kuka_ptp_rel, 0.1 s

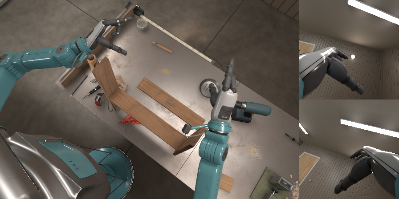R joints 50 53 -29 101 -145 11 -135, 599 -264 715, 82 51 -27, 34 -4 94, 72, tips 15 -12 123, 16 105 124, 6 44 74. L joints 55 40 -50 113 -7 -31 115, 560 75 655, 55 -81 -21, -69 -31 -65, 72, tips 15 12 123, 16 -105 124, 6 -44 75. Torso joints 612. Camera 256 -250 1331, 24 17 -96, 60 -80 1

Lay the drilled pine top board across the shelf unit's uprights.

R: PTP_REL {A1 5.78, A2 1.60, A3 -8.45, A4 -2.41, A5 1.08, A6 -2.82, A7 -1.59}
R: GRIP(71.5)
L: PTP_REL {A1 1.73, A2 0.16, A3 -2.00, A4 -2.60, A5 0.97, A6 2.71, A7 -1.88}
